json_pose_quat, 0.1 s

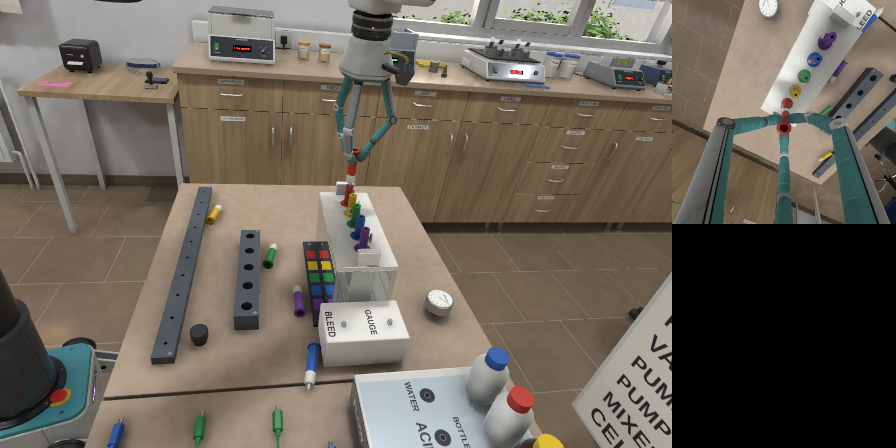R 721 -191 237, 4 7 -100, -97 24 -2, 10, tips 0 -10 199, 10 6 199, -11 7 199. Base. Camera 409 -776 526, 37 75 -55, 92 -38 10
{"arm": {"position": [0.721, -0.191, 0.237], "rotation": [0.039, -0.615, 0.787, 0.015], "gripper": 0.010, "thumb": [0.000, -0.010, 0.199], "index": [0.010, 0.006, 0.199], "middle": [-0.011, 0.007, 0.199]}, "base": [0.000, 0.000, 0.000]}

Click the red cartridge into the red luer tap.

{"arm": {"gripper": 0.013, "thumb": [0.000, 0.009, 0.191], "index": [-0.017, -0.008, 0.186], "middle": [0.016, -0.008, 0.186]}}
